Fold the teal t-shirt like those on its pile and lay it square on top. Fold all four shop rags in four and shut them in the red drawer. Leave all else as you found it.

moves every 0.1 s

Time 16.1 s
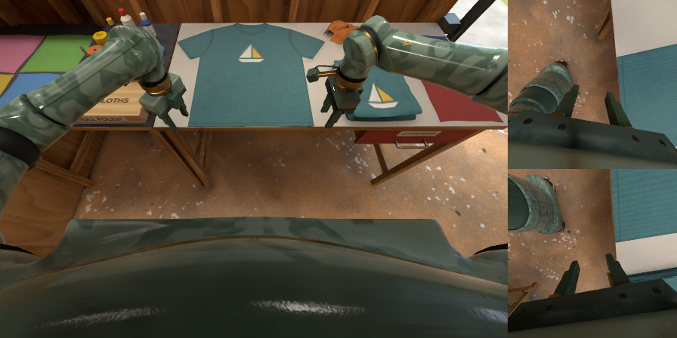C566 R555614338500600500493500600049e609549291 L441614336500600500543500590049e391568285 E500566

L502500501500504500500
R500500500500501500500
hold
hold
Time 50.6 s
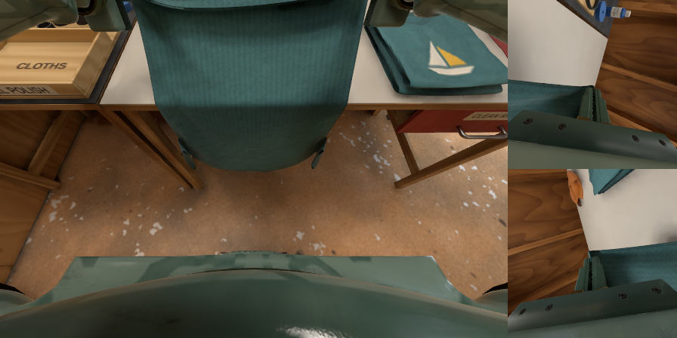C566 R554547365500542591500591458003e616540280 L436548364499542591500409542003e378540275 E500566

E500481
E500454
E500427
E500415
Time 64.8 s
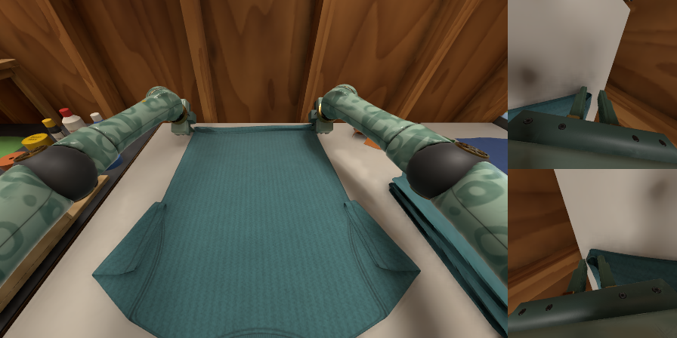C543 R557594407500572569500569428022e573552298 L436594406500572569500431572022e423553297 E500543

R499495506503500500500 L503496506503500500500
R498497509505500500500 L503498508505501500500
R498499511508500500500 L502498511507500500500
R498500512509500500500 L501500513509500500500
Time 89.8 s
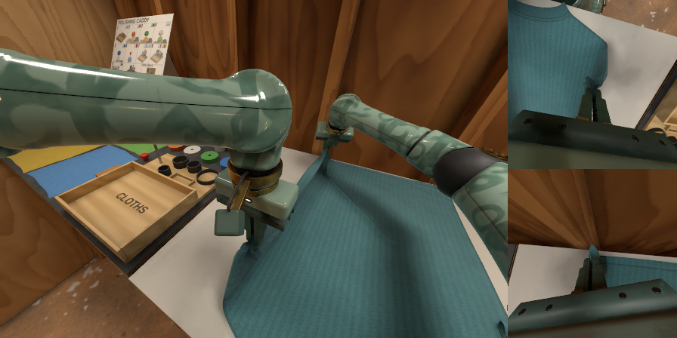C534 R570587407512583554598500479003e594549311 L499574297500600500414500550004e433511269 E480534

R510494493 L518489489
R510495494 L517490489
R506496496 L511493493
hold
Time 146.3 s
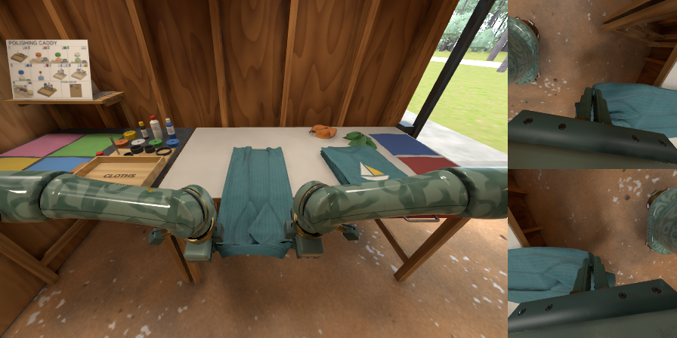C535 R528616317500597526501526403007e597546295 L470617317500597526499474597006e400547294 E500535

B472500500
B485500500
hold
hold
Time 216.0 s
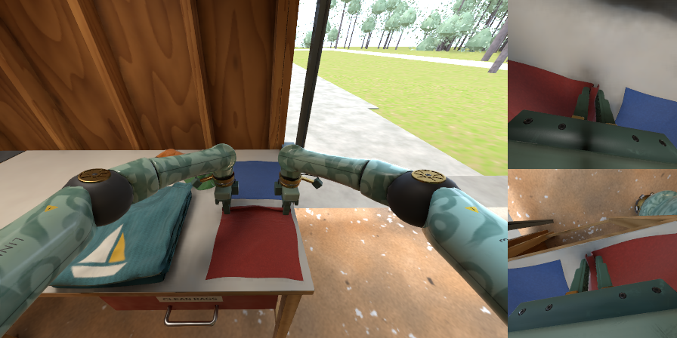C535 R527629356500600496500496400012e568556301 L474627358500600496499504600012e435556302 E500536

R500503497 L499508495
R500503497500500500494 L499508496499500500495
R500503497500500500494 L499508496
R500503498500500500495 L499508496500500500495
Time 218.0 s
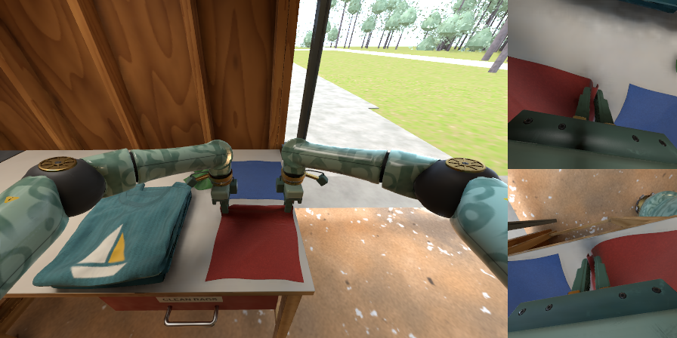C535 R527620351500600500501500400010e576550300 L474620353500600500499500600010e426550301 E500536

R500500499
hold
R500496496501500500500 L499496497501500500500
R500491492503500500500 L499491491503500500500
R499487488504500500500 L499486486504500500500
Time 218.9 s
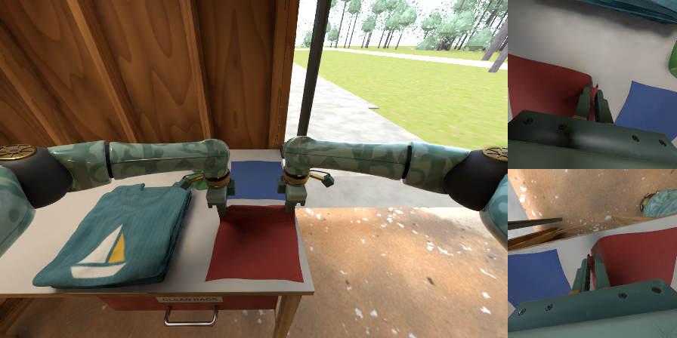C535 R527613345500600509500509400010e584544298 L473613345500600509499491600010e417543299 E500536

R499490482505500500500 L499489481506500500500
R499493480505500500500e513488494 L499492480506500500500
R499492480506500500500 L499492480506500500500
R499492480506500500500 L499492479506500500500
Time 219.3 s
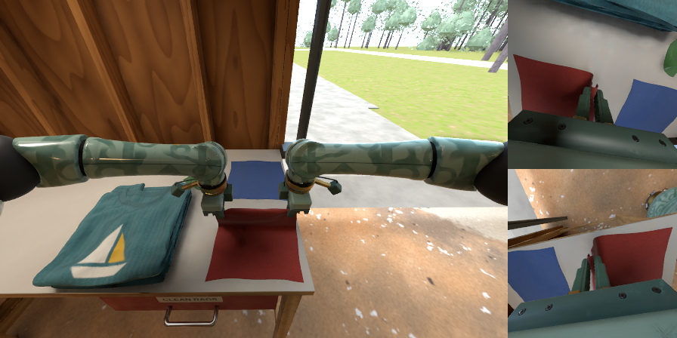C535 R527610338500599516501516401010e590539296 L473610339500599517499483599010e411538296 E500536

R500493479506500500500 L500492479506500500500
R500496479506500500500 L499496480506500500500
R499501479507500500500 L499501480506500500500
R499506480507500500500 L499505479506500500500
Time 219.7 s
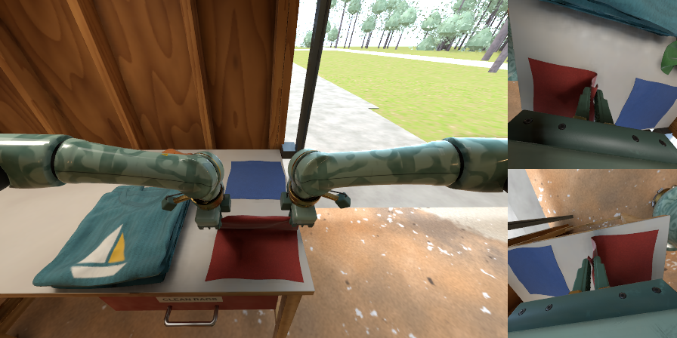C535 R526608329500596527500527404008e593537294 L473608330500596527499473596010e407535294 E500536

R499507480507500500500 L499507479507500500500
R500507480507500500500 L500507479507500500500
R500507479507500500500 L500507479507500500500
R499509481506500500500 L499509481506500500500
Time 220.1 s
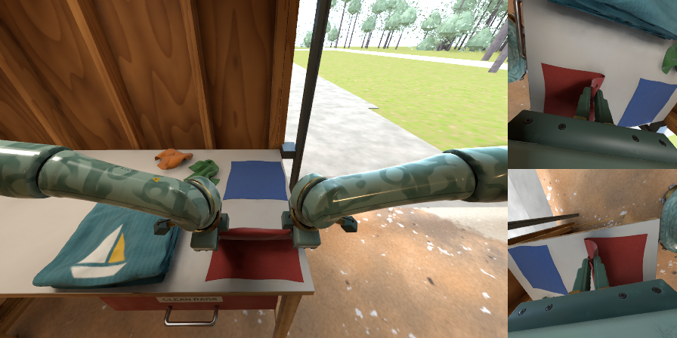C535 R526611321500593537500537407008e595537293 L473611321500593537499463593010e405535294 E500536

R499513484506500500500 L499512484505500500500
R499516486505500500500 L499516485505500500500
R499517486505500500500 L499516486506500500500
R499517486506500500500 L499516486506500500500
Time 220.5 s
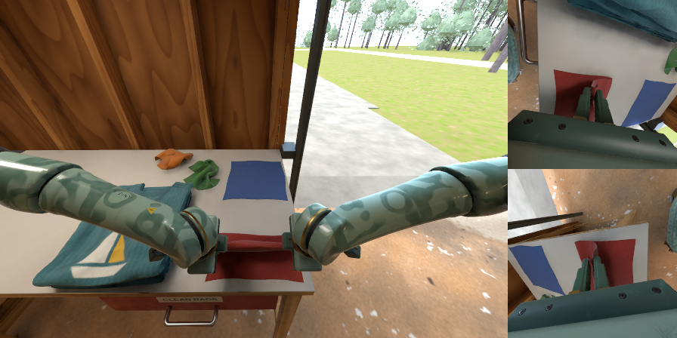C535 R526617314500590544500544410008e593542294 L472617315500590545499455590010e406539294 E500536

R499517486506500500500 L499516486505500500500
R499513489504500500500 L500513489504500500500
R500506495502500500500 L500506494
hold
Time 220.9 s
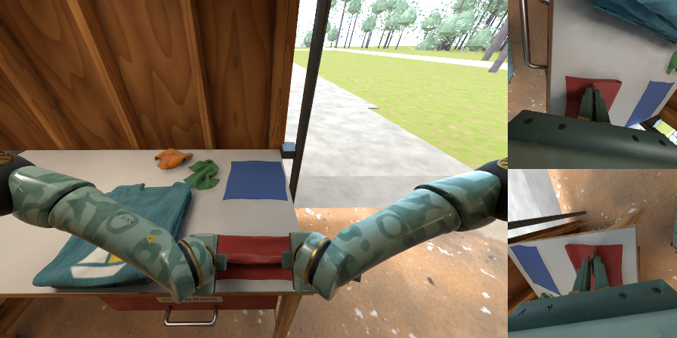C535 R526622310499587550500550413008e591546295 L472622311500587550499450587003e408544296 E500536

hold
hold
hold
R500502497501500500500 L500502498501500500500
R500504495502500500500 L500505495502500500500
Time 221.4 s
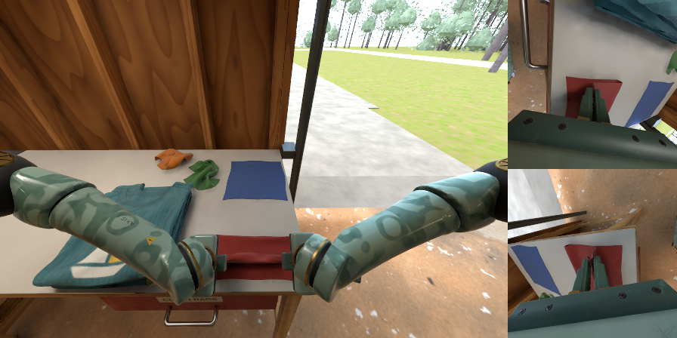C535 R526622310500586551500551414008e591547295 L472623310499586551499449586003e408544296 E500536

R500506494503500500500 L500506493503500500500
R500505494 L500505493
R500504496 L500503496
hold
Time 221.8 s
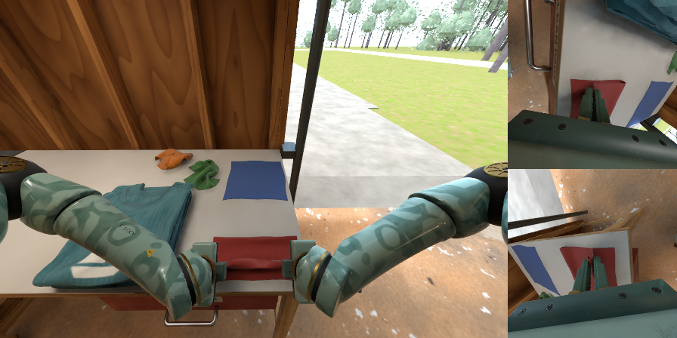C535 R526624308499585553500553415008e590549296 L472624308500585552499448585003e409547296 E500536

hold
hold
R500499499
R500499498499500500510 L500499498499500500514
R500498496497500500508 L500498495497500500500
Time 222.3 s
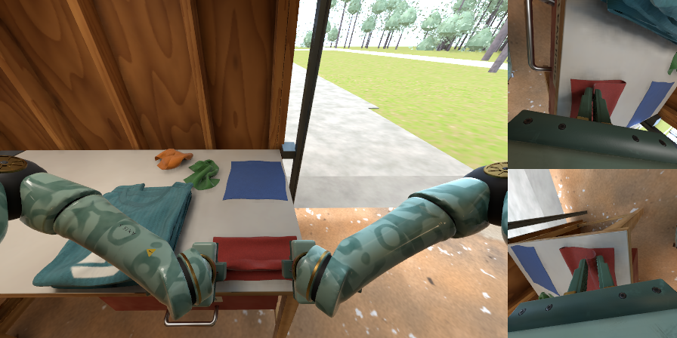C535 R526624308499586552500552414018e590549296 L472624308499586551500449586017e409547296 E500536

R500497494494500499515 L500497492494500500528
R500497493493500499500 L500497491493500500500
R500498491492500500500 L500498490492500500500
R500498487490500501500 L500499486490500500500
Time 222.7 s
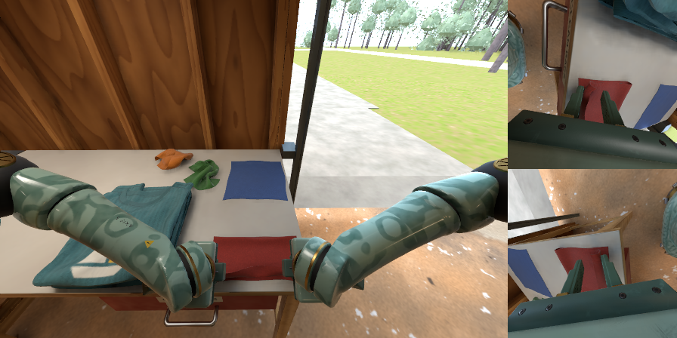C535 R526623304500591542500542409033e591547295 L472624304500591542499458591033e408544296 E500536

R500499483489500500500 L500498483489501500500
R500499482489500500500 L500498482489501500500
R500499483489500500500 L499499482489500500500
R500499483488500500500 L500499483489500500500
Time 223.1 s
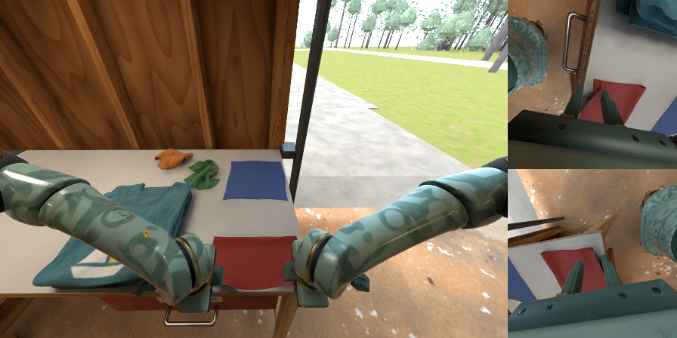C535 R526623297500596527501527404033e592545295 L472623297500596527500473596033e407542295 E500536

R503494487489500500505 L498494488489500500506
R507483497490500500500 L493484498490500500500
R510475505490500500508 L489476506490500500505
R511472508490500500500 L488472509490500500500
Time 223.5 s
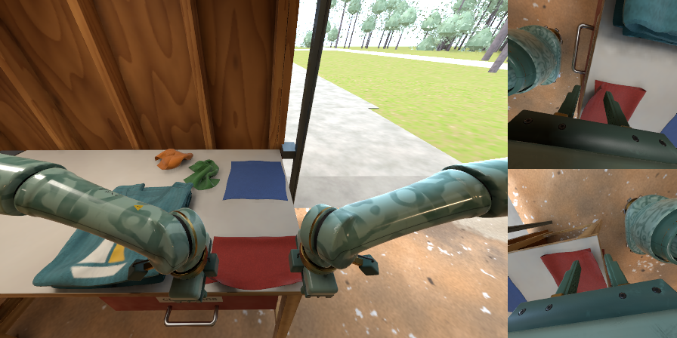C535 R529616297500599512500512401044e597540292 L469616296501599512500488599044e402538292 E500536

R513474511491500500500 L486475511491500501503
R517478515494500500500 L483479515494500501500
R520482519496500499505 L480483519496500501500
R520484520497500499500 L480484520497500500500
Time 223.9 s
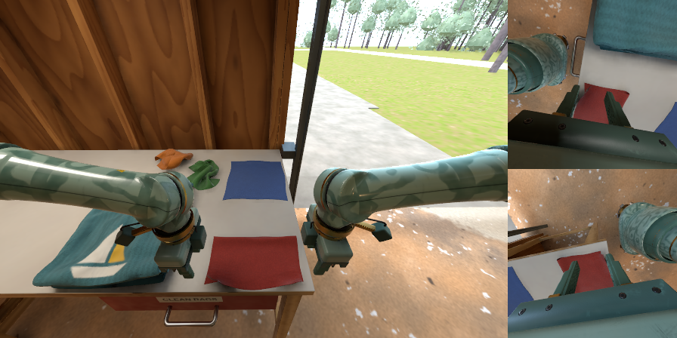C535 R536607303500600504501504400049e603534287 L462607303500600503500497600047e395532287 E500536

R520484520497500500500 L480484520497500500505
R520483520497500500500 L480484520
R516487516 L484487516498500501500
R508493508 L491493508
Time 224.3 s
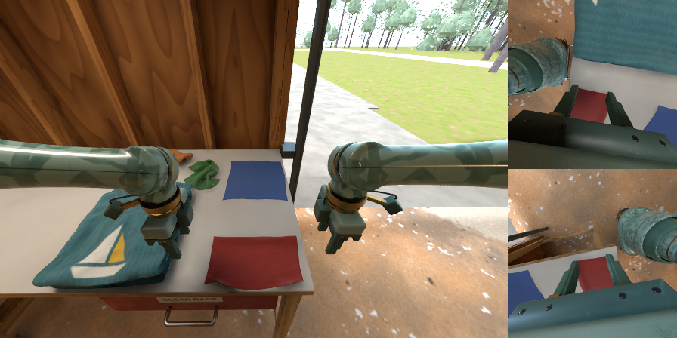C535 R542602310500600500501500400049e608532283 L455602310501600500500500600052e390531283 E500536

R503498502500500500503
hold
hold
hold
hold
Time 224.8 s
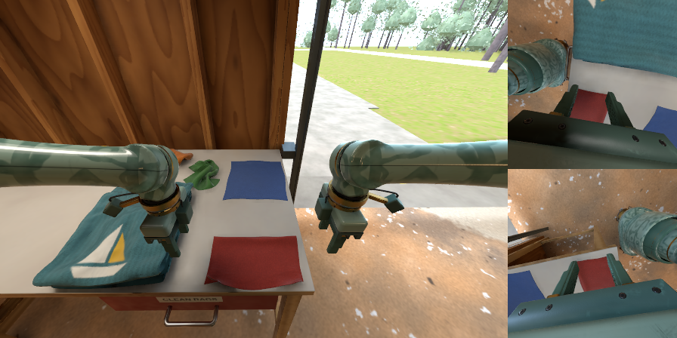C535 R543601311500600500501500400052e609532283 L454601310500600500500500600052e390530283 E500536

R497503500500492500500 L494497506
R494506501501484500500 L489495511
R491508502501481501500 L486494514
R491508501501481501500 L486494514
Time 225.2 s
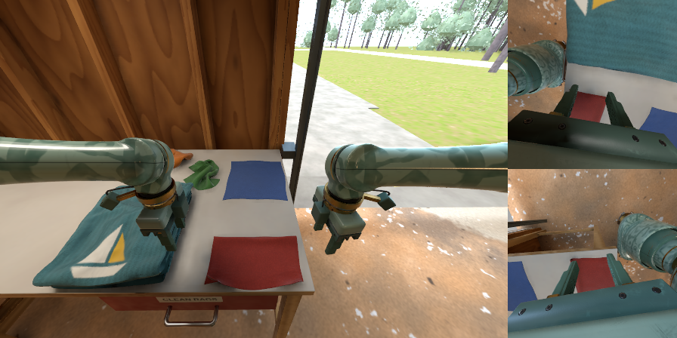C535 R541603311499600501518501402052e608535284 L451600314500600500500500600052e388530281 E500536

R492508501501480501500 L486493514
R493508501502480501500 L486493514
R493508501502481501500 L486494514
R492508501501481501500 L487494513
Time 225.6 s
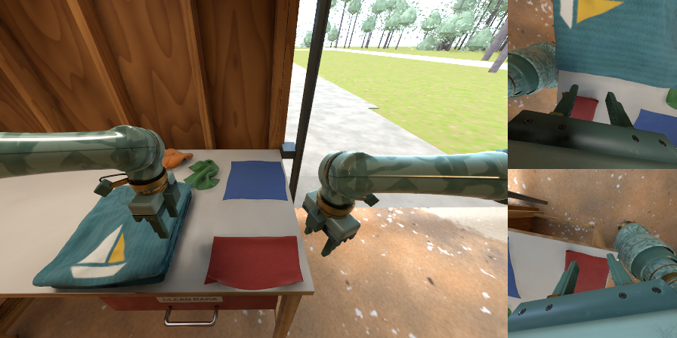C535 R538607312497600502542503409052e606539286 L446598319501600500500500600052e386531280 E500536

R492508501501480501500 L487494513
R492508501501480501500 L486494514
R492507501502481501500 L486494514
R492508501502481501500 L486494513
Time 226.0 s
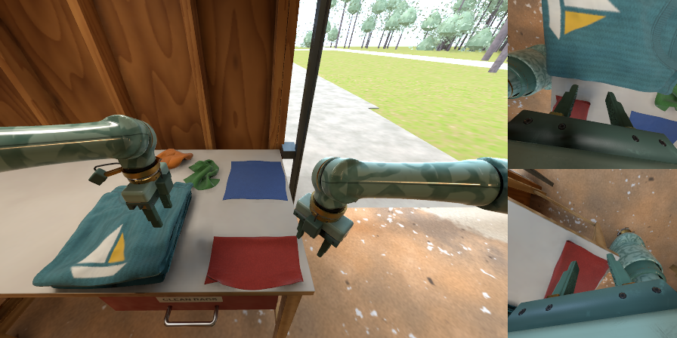C535 R534610313495600502569505427052e604544288 L439595326501600500500500600052e385531279 E500536

R492508501501480501500 L487494513
R493508501501480501500 L487494514
R493508501501481501500 L486494514
R492508500501481501500 L486494514
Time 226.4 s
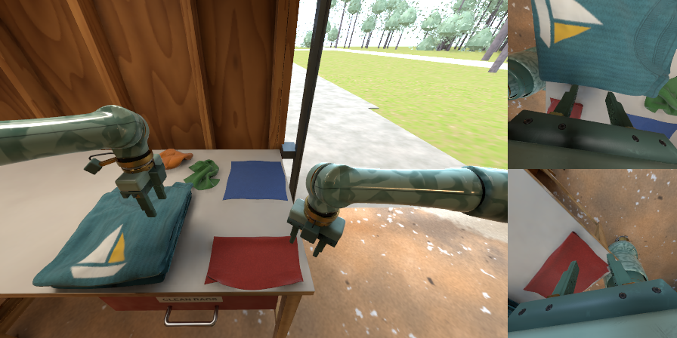C535 R531614313493600502586507450052e603548289 L433593332501600500500500600052e385531278 E500536

R492507500502481501500 L486493514
R492508501502481501500 L487493514500499501500
R492508501501480501500 L487494513
R492508501501480501500 L487494513
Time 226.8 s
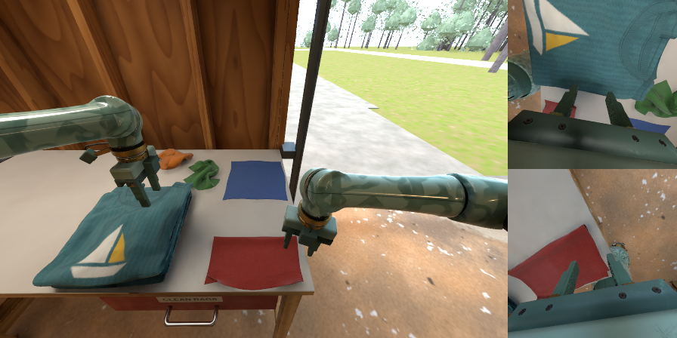C535 R528617314492600501596509472052e600553290 L428590337500600499499501600052e386531279 E500536

R493507501501481501500 L486494514
R493507500501482501500 L487494513
R496504500501488501500 L492496508
hold
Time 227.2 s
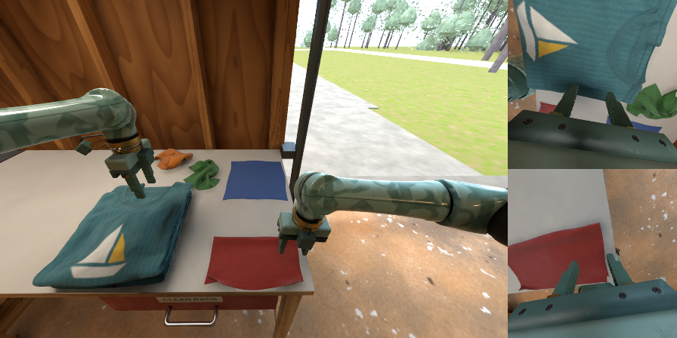C535 R525620314490599500599510500052e599556291 L423588342500600499499501600052e387531280 E500536

R500500499
R500500499
R500501499
R500507500
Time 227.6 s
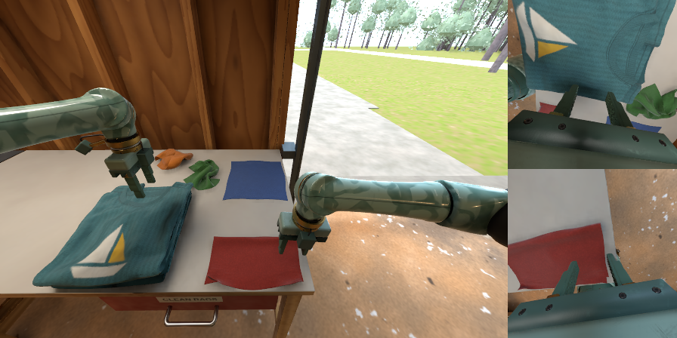C535 R525621314490599500599510501052e599557291 L423588343500600499499501600052e387531280 E500536

R500514500
R500514500
R500509499
R500505499
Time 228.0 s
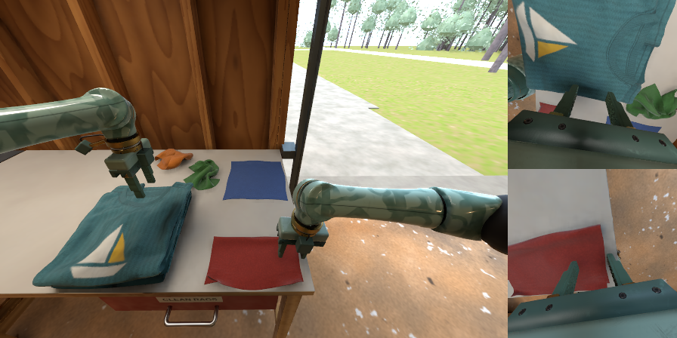C535 R525626314490599500599510501052e598560290 L423588343500600500499500600052e387531280 E500536

R500505499
R500505500
R500505500500500500497
R499503500
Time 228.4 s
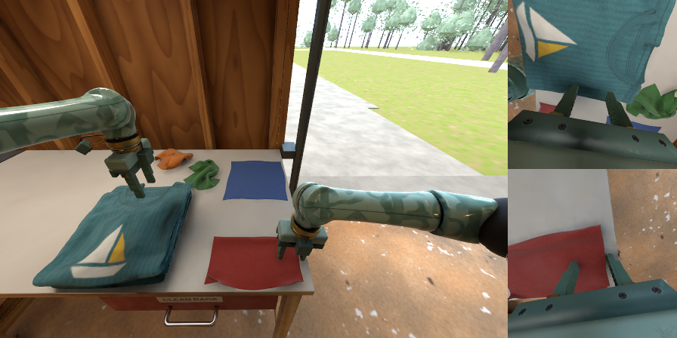C535 R525628314490599500599510501052e598561290 L423588343500600500499500600052e387531280 E500536

R497502499500500501495
R496502499
R496501500500500501495
R495501500
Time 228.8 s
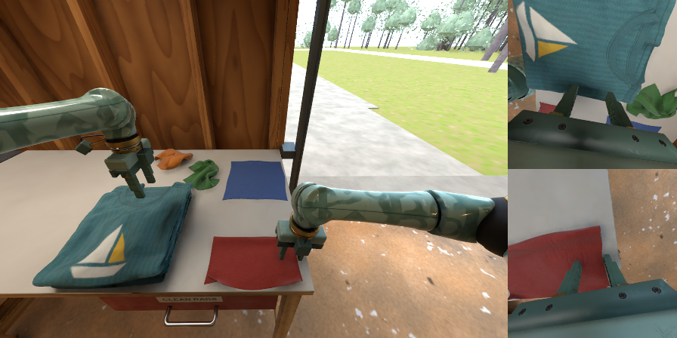C535 R525628314490600500600510500042e597561291 L423588343500600500499500600052e387531280 E500536

R495501500501500501495
R496501500
R496501500500500501494
R496501500
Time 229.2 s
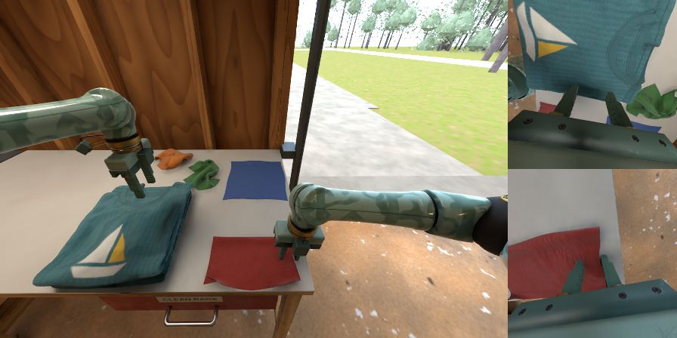C535 R523628314490600500600510501033e596561291 L423588343500600500499500600052e387531280 E500536

R496500500500500501494
hold
R497500500501500500495
R497500500
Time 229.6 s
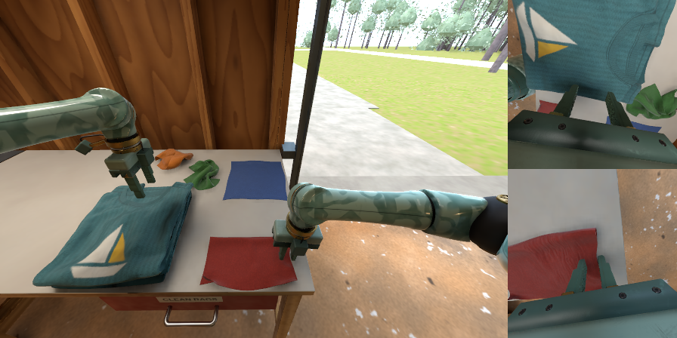C535 R522628314490599500599510501023e595561292 L423588343500600500499500600052e387531280 E500536

R497499499500500500495
R497499499
R498499500500500501496
R498499500
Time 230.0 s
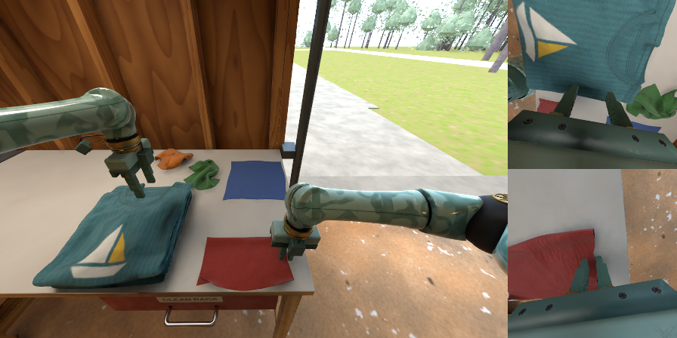C535 R521628314490599500599510501014e595562292 L423588343500600500499500600052e387531280 E500536

R498499499500500500493
R497499499
hold
R499501500
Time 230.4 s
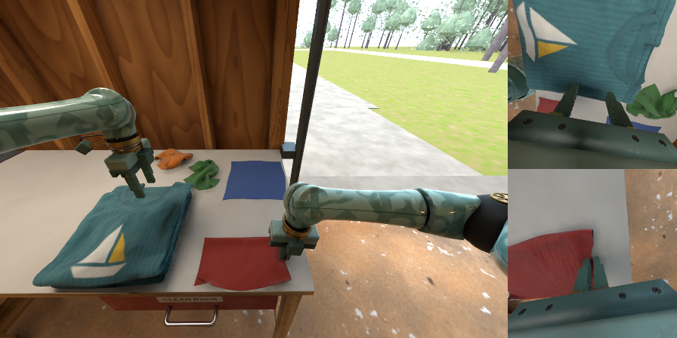C535 R520628314490599500599510501007e594561292 L423588343500600500499500600052e387531280 E500536

R499500500
hold
hold
hold
R498494499500500498500
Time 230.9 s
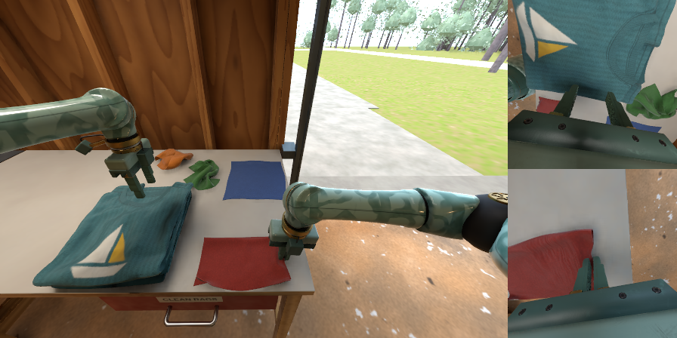C535 R520628314490599500599510501006e594561293 L423588343500600500499500600052e387531280 E500536

R496487499500500496500
R494483499500500495495
R495484499500500495500
R496484500500500495500
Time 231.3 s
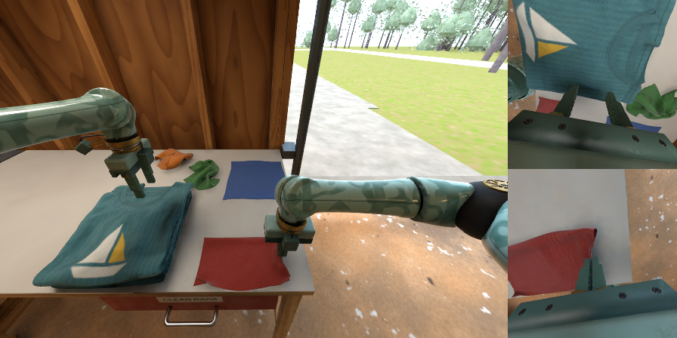C535 R518623314495600500600505501002e589556295 L423588343500600500499500600052e387531280 E500536

R496484500500500496500
R497489499500500497500
R499496499
hold
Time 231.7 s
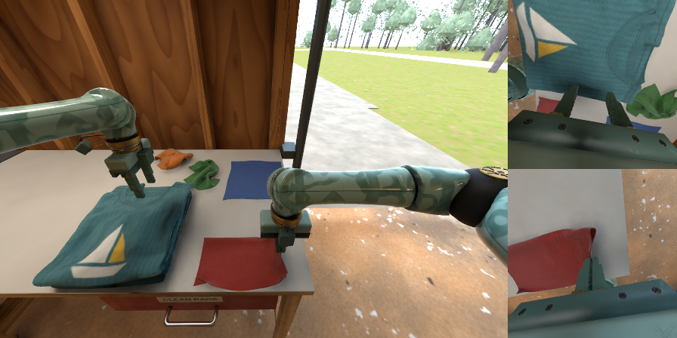C535 R517618314500600500600500501002e586552297 L423588343500600500499500600052e387531280 E500536

hold
hold
R494492499500500499500
R488485499500500497500
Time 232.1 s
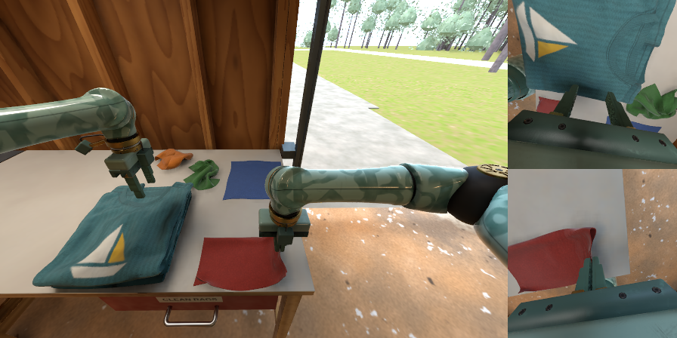C535 R515616314501600500600499500002e585551297 L423588343500600500499500600052e387531280 E500536

R485482499500500496500
R486482499500500496500
R486482499500500496500
R486483499500500496500
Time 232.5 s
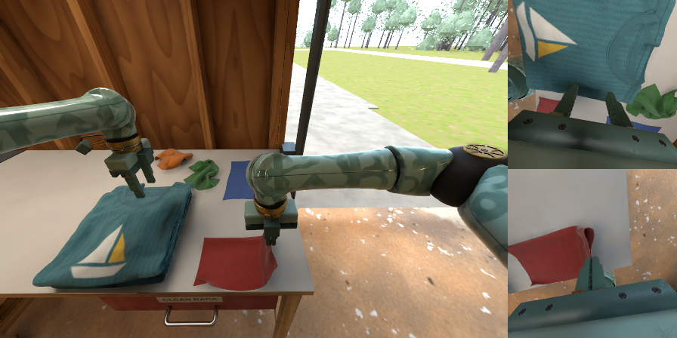C535 R509609314507600500600493500002e577544300 L423588343500600500499500600052e387531280 E500536

R484487499500500496500
R483491499500500496500
R482493499500500496500
R482493500501500496500
